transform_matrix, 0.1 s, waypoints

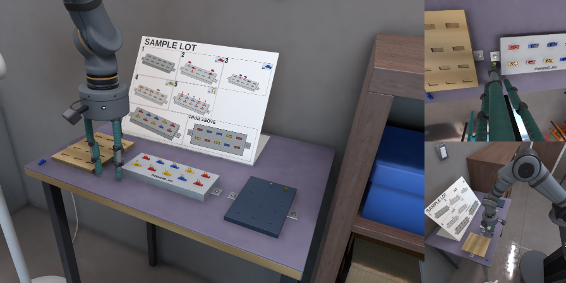R 572 53 25, -2 0 -100, 63 -78 -1, 45. Base. Camera 84 -426 441, 81 36 -46, 43 -90 4
matrix: 0.775 0.631 -0.022 0.572 0.631 -0.775 -0.005 0.053 -0.021 -0.010 -1.000 0.025; gripper: 0.045
base: 0.000 0.000 0.000

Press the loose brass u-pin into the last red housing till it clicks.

matrix: 0.773 0.634 -0.032 0.565 0.634 -0.773 -0.005 0.057 -0.028 -0.016 -0.999 0.023
